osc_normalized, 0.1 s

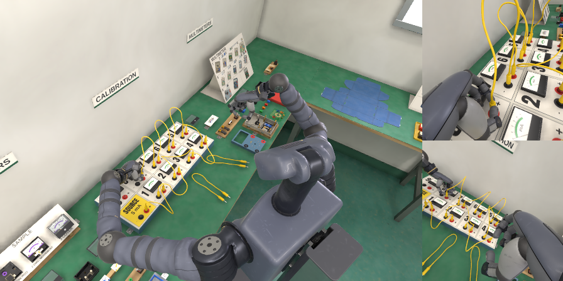R 471 -245 372, -8 19 -98, 93 37 0, 14, tips 17 26 106, 17 67 108, 6 43 74, -10 40 66, -21 39 60. L 644 133 70, -19 -52 -83, -91 42 -5, 1, tips 18 -34 107, 19 -56 109, 7 -45 63, -10 -43 56, -22 -42 51. Base. Camera -99 463 1178, 48 -48 -73, -63 -77 9

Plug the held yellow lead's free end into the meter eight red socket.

[0.000, 0.000, 0.000, 0.000, 0.000, 0.000, 0.71, 0.000, 0.000, 0.000, 0.000, 0.000, 0.000, 0.000, 0.000, 0.000, 0.000, 0.000, 0.000, 0.000, 0.000, 0.000, 0.000, 0.000, 0.000, 0.000, 0.000, 0.000, 1.00, 0.005, 0.050, 0.032, -0.012, -0.056, 0.044, 0.000, 0.000, 0.000, 0.000, 0.000, 0.000, 0.000, 0.000, 0.000, 0.000, 0.000, 0.000]
